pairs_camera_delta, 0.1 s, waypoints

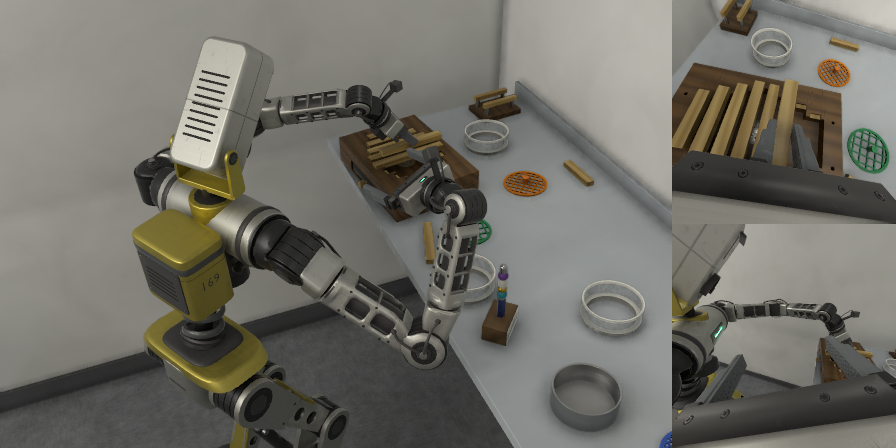R 110 -104 1485, -58 -35 74, 73 -62 28, 110. L 192 -223 1938, 66 36 66, 41 57 -71, 21. Base. Camera 1174, -8 -79 -61

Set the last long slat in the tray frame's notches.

R: position x=+1 y=+0 z=+0 | L: position x=+9 y=+18 z=+13 rotation rx=+5.8 ry=-2.1 rz=+2.3 grip=-21 | base forward=-1 left=+0 turn_left=+0.0
